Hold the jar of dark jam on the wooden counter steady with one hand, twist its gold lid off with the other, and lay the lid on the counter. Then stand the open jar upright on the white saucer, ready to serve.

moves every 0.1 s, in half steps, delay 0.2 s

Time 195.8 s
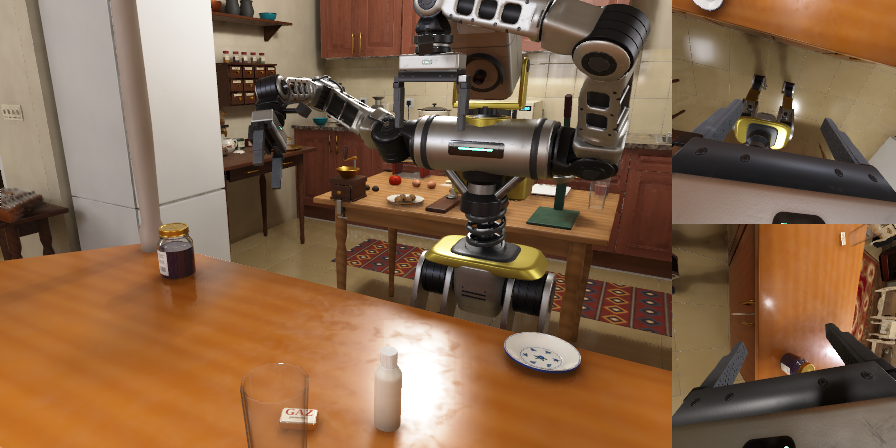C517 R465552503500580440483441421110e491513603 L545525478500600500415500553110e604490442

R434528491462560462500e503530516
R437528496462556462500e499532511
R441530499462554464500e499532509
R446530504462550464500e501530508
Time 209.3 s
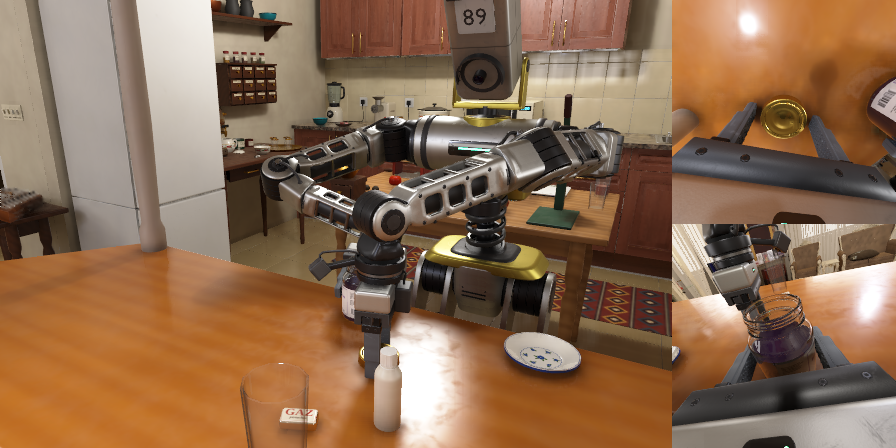C517 R512590435470520407405500530071e469557523 L517601404500600500526500596085e580533438

R560458473500488500500 L500436500
R584460461499484498500e531490436 L501424502
R596468454498482501500e542494426 L500420500
R603472454498482501500e550494424 L500422500
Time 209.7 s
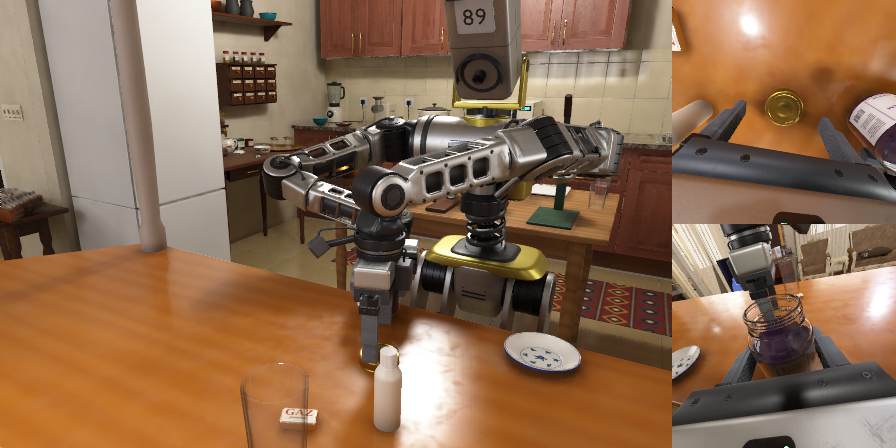C517 R521584431477522405403500524071e471555518 L517591404500600500526500596100e580529438

R602480452500484500500e555496426 L501434502
R601484450500484500500e559498431 L501450502
R601490448498482501500e561502439 L501474502
R600494447498482501500e565504444
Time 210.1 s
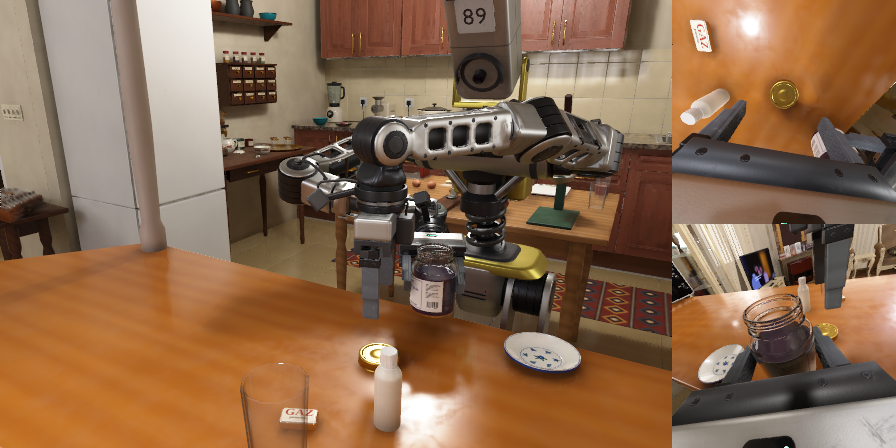C517 R543580421489521403401500512071e481554502 L517575404500600500526500596100e579522440

R599500443499482498500e567504449 L500500500
R594502440500484500500e570500453
R579502447500486500500
R562500460500488500500
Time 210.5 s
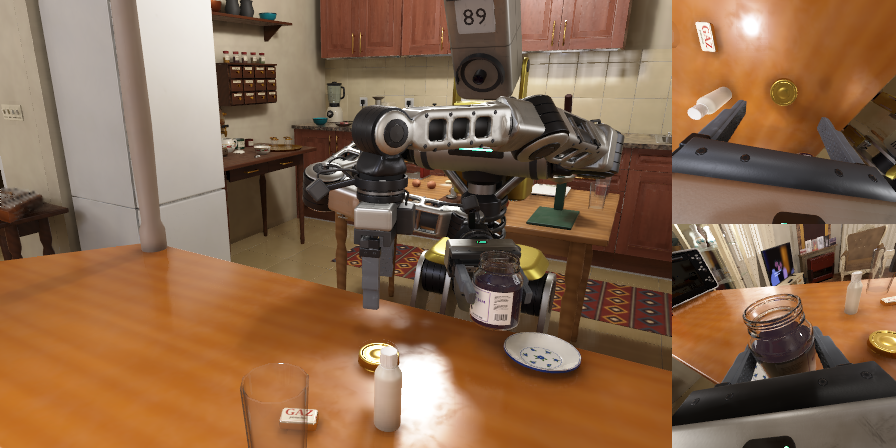C517 R564579409501521402400500499071e495555490 L517573404500600500526500596100e579521441

R538500474500492500500
R516500486498496501500
R504498494
hold
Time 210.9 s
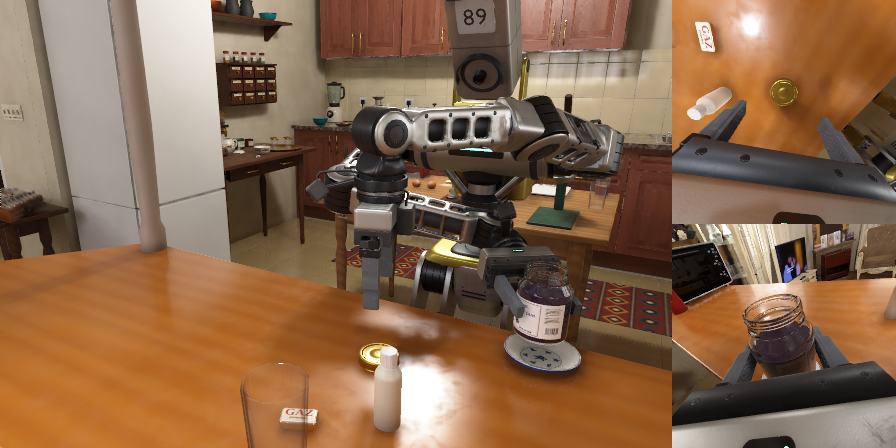C517 R576580401508521403400500492071e506555483 L517573404500600500526500596100e579522441

hold
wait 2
R501508502
R501516502
R501524502
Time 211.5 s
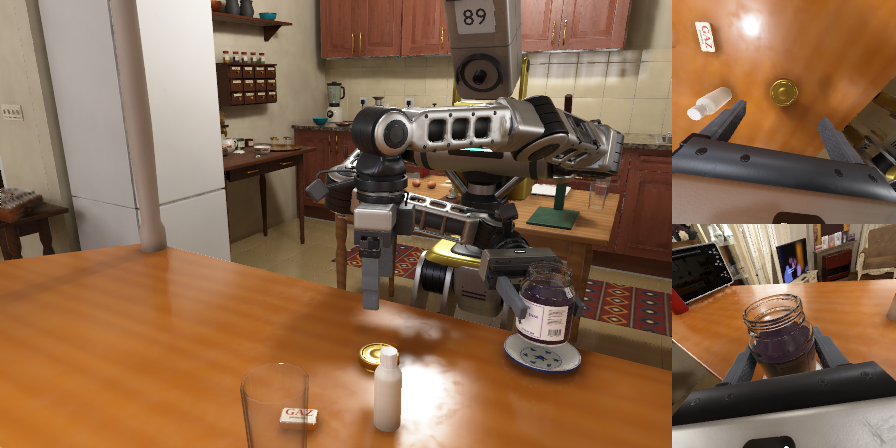C517 R576580400508521403400500491071e507555483 L517573404500600500526500596100e579522441

R500528500
R503528501
R503524501
R501516502
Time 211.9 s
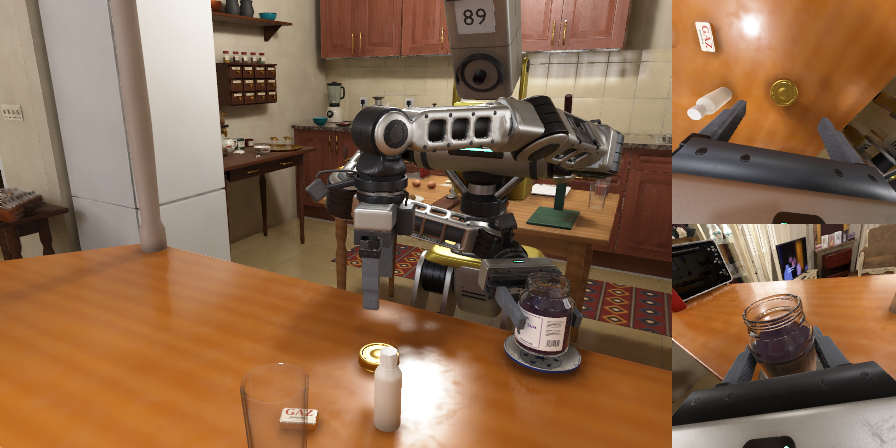C517 R576585401508521402400500491071e508558484 L517573404500600500526500596100e579522441

R498510501
R501506502
hold
hold
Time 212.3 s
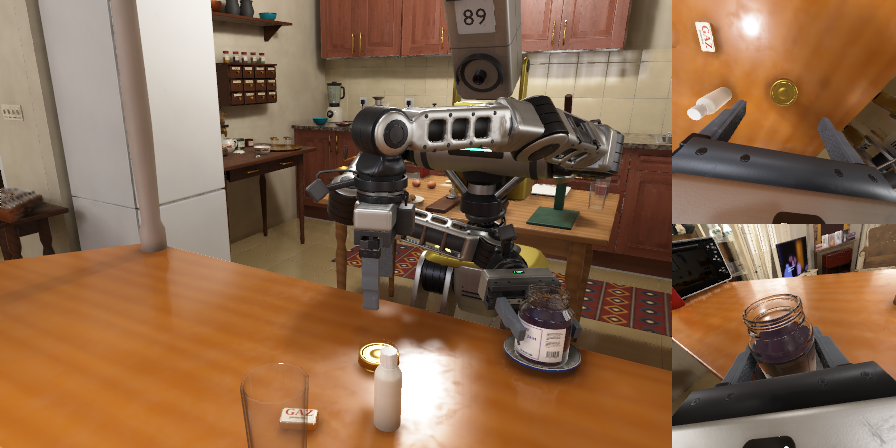C517 R577588401509520402400500491071e509560484 L517573404500600500526500596100e579522441

R498508501501500497515
hold
hold
R501500502
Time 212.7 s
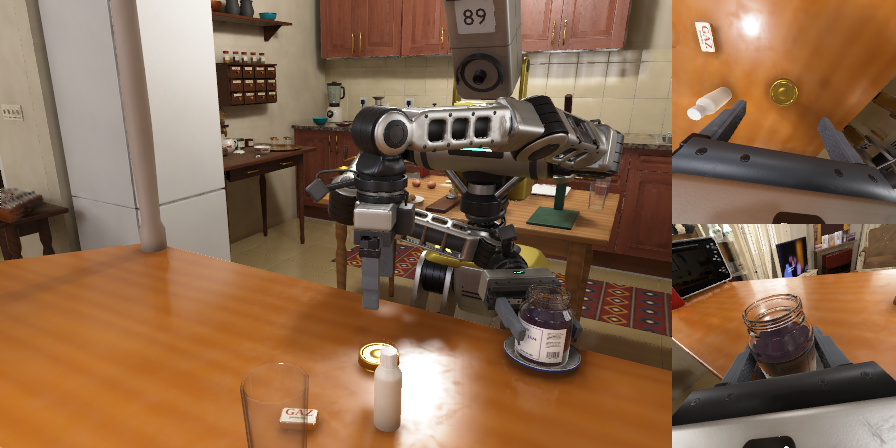C517 R577588401508520402400499491072e509560484 L517573405500600500526500596100e579522441

R499496515500500500514
R497488539
R494482568
R493480589
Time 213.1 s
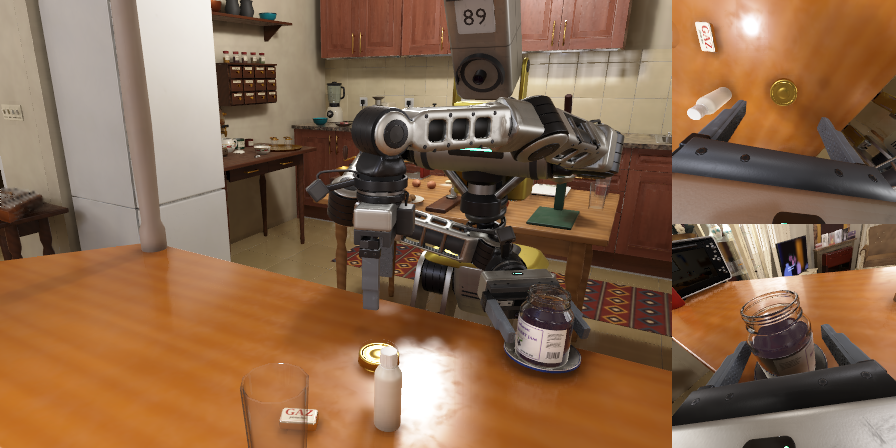C517 R577589402509521403400500491100e508561485 L517573404500600500526500596100e579522441

R493478602
R491478604
R493480596e477496512
R493484577e486494507
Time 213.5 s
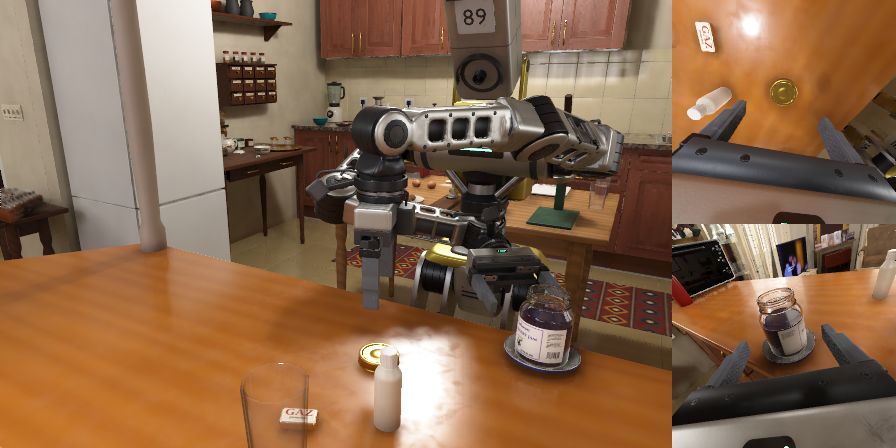C517 R575585420509521403400500491100e501561488 L517573404500600500526500596100e579522441

R495490548e493500504
R498496520e497504503
hold
R500500500
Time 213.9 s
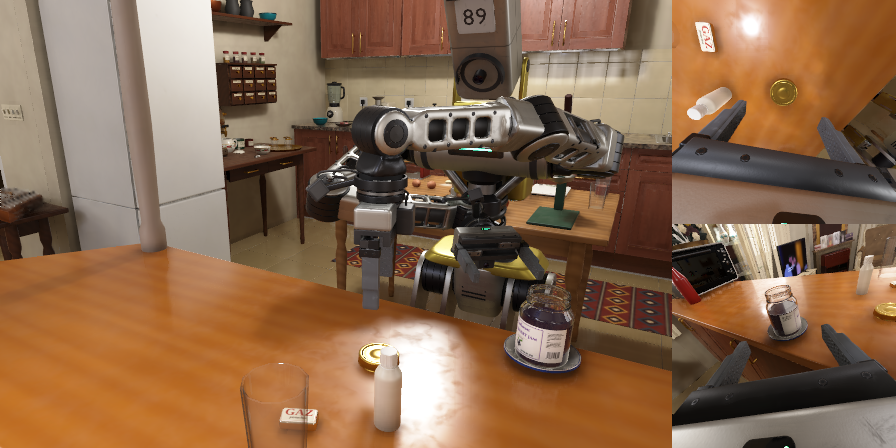C517 R573581436509520402400500491100e497560490 L517573405500600500526500596100e579522441

hold
hold
hold
hold
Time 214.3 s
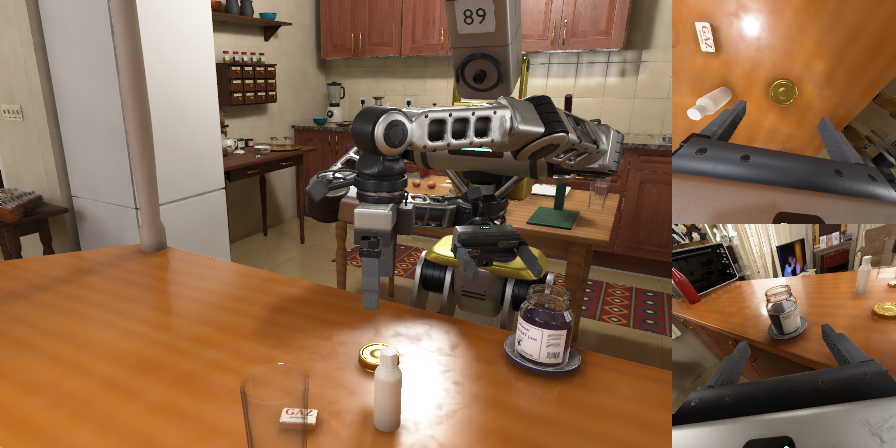C517 R573581437509521403400500491100e497561490 L517573405500600500526500596100e579522441

hold
hold
hold
hold
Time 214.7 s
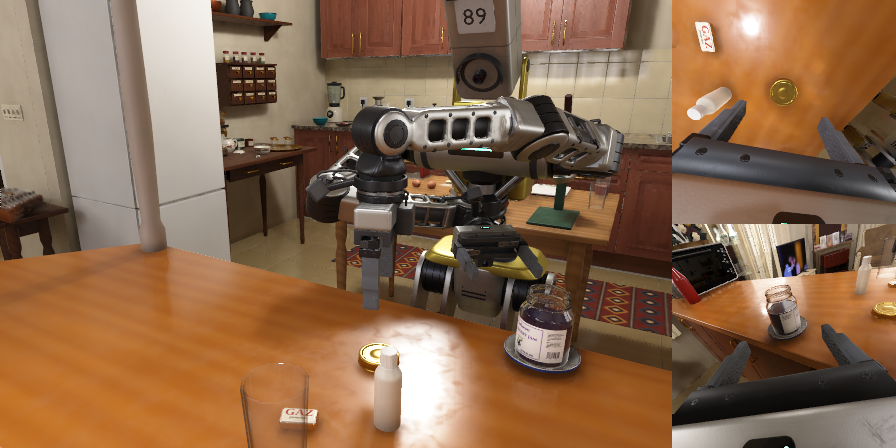C517 R573581437509521403400500491100e497561490 L517573405500600500526500596100e579522441

done
